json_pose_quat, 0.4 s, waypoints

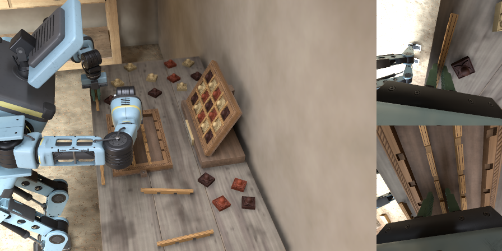R 462 -2 50, 1 1 -100, 100 0 1, 30. L 343 298 36, -1 -1 -100, 100 1 -1, 11. Base. Camera 385 -1309 1238, 18 73 -66, 98 -22 3
{"right": {"position": [0.462, -0.002, 0.050], "rotation": [0.001, -0.705, -0.709, -0.005], "gripper": 0.030}, "left": {"position": [0.343, 0.298, 0.036], "rotation": [0.001, 0.702, 0.712, -0.005], "gripper": 0.011}, "base": [0.000, 0.000, 0.000]}

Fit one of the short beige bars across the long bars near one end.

{"right": {"position": [0.477, -0.048, 0.068], "rotation": [0.004, -0.622, -0.783, -0.002]}, "left": {"position": [0.363, 0.270, 0.073], "rotation": [0.000, 0.782, 0.623, -0.002], "gripper": 0.000}}
